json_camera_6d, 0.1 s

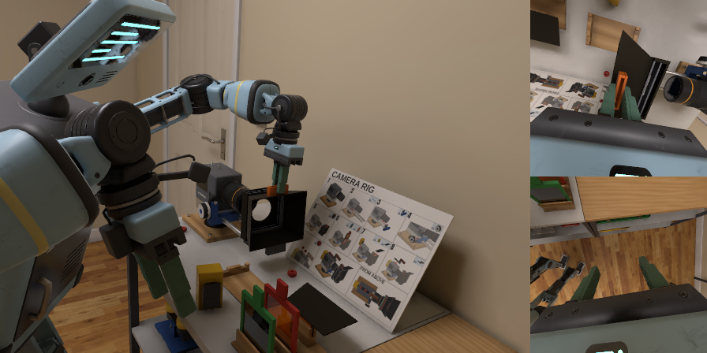R -116 147 541, 28 93 26, 59 5 -81, 70. L 35 29 1156, -13 96 24, -54 -27 80, 13. Base. Camera 1474, 6 -95 -29
{"right": {"position": [-0.116, 0.147, 0.541], "rotation": [0.759, -0.376, 0.532, 0.589, 0.049, -0.806], "gripper": 0.070}, "left": {"position": [0.035, 0.029, 1.156], "rotation": [-0.832, 0.026, -0.555, -0.541, -0.268, 0.798], "gripper": 0.013}, "base": [0.000, 0.000, 0.000]}

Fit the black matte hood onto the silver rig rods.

{"right": {"position": [-0.117, 0.146, 0.541], "rotation": [0.759, -0.377, 0.532, 0.589, 0.048, -0.807], "gripper": 0.070}, "left": {"position": [0.029, 0.028, 1.164], "rotation": [-0.831, 0.024, -0.555, -0.540, -0.274, 0.796], "gripper": 0.000}, "base": [0.000, 0.000, 0.000]}
